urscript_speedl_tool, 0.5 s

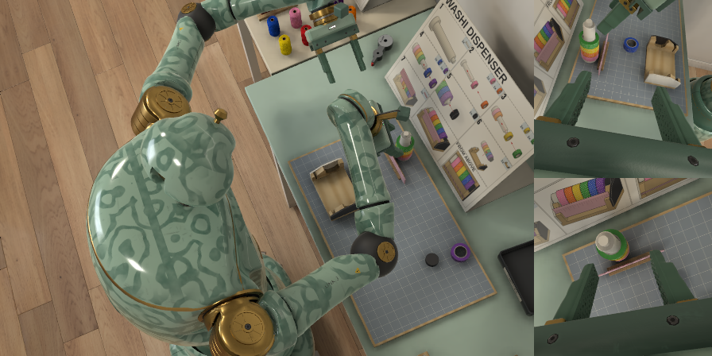R 111 1331 665, 47 88 10, 21 1 -98, 56. L 13 1271 818, 30 57 -77, -93 -1 -37, 66. Base. Camera 1469, -12 91 40, 99 13 0

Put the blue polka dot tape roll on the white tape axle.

speedl(in_tool([-0.134, 0.114, 0.061, 0.01, 0.00, 0.00]), a=5) # right
rq_move(124) # right
speedl(in_tool([0.000, 0.000, 0.000, 0.00, 0.00, 0.00]), a=5) # left
rq_move(102) # left
set_base([0.000, 0.000, 0.000])
